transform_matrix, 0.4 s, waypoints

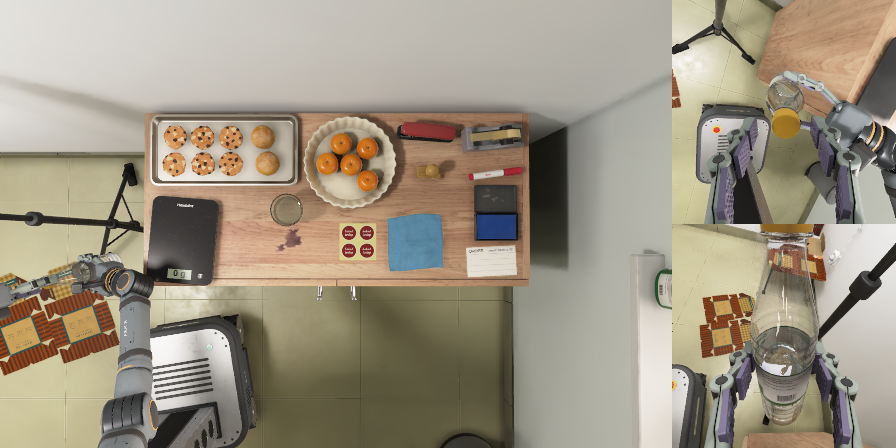R 482 28 770, 25 77 -59, 97 -16 20, 55. L 463 81 886, 12 -40 -91, 23 -88 42, 58. Camera 460 -630 2117, 3 0 -100, -16 -99 0
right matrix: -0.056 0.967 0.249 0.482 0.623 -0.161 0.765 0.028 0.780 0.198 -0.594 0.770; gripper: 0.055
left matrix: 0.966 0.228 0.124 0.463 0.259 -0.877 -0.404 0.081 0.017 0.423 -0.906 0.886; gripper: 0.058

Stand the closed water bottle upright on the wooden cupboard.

right matrix: -0.057 0.964 0.260 0.485 0.625 -0.169 0.762 0.026 0.779 0.206 -0.592 0.772; gripper: 0.052
left matrix: 0.966 0.228 0.124 0.459 0.259 -0.877 -0.404 0.095 0.017 0.422 -0.906 0.916
